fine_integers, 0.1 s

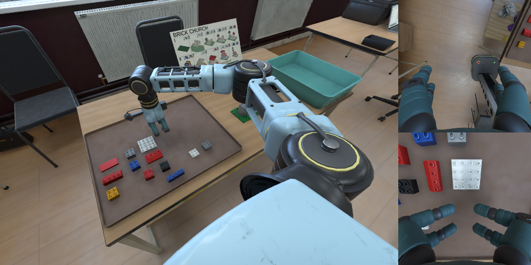R 525 -231 69, 0 -1 -100, 97 -23 0, 26, tips 19 -21 109, 19 21 109, -19 21 109, -19 -21 109. L 397 339 314, 0 0 -100, 0 -100 0, 112, tips 19 66 131, 19 -66 131, -19 -66 131, -19 66 131. Head -44 50. Camera 109 -53 558, 46 -45 -77, -70 -72 0
52480,-23063,6947,24575,19468,-162,2567,1867,-2079,10909,1857,2108,10935,-1857,2079,10903,-1857,-2077,10909,39698,33881,31445,-31406,-4,30,11170,1856,6610,13104,1857,-6608,13104,-1857,-6608,13104,-1857,6614,13101,-7692,8728

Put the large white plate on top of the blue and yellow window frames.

54037,-18139,5463,24583,19431,-22,2564,1869,-2126,10832,1857,2134,10948,-1857,2034,10842,-1857,-2070,10920,39699,33901,31421,-31428,-14,38,11170,1856,6611,13104,1857,-6608,13104,-1857,-6608,13104,-1857,6614,13101,-7684,8729
